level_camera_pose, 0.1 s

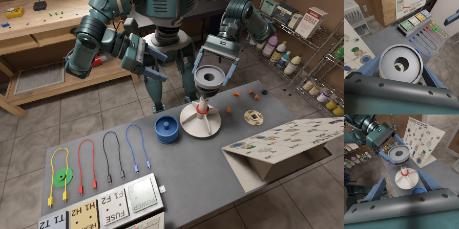R -40 324 396, 83 56 2, 2 0 -100, 88. L 117 374 403, -39 72 -58, -84 -1 54, 104. Base. Camera 676, -3 83 55, 100 3 0
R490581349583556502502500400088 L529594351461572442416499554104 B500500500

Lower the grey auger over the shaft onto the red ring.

L529599351461572442416499554098
